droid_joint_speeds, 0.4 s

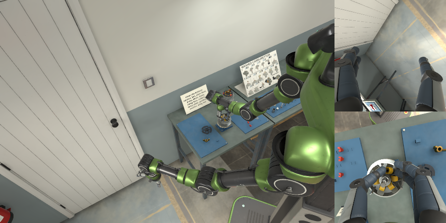R joints 29 25 56 -35 -107 -86, 435 -471 946, -25 26 -93, 69 72 1, 17, tips 0 -18 146, 12 17 147, -12 17 147. L joints 0 37 51 0 -99 0, 728 220 1018, 48 0 -88, -88 0 -48, 126, tips 0 75 145, 12 -74 147, -12 -74 147. Torso joints 833. Base. Camera 211 614 2184, 40 -58 -71, -89 -43 -15

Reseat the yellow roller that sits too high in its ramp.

[0.09, -0.12, 0.22, 0.17, 0.08, -0.03, 0.86, 0.000, 0.000, 0.000, 0.000, 0.000, 0.000, 0.000, 0.000, 0.000, 0.00, 0.02, -0.03, 0.00, 0.01, 0.00, 0.00, 0.000, 0.000, 0.000, 0.000, 0.000, 0.000, 0.000, 0.000, 0.000, 0.000, 0.000, 0.000, 0.000]
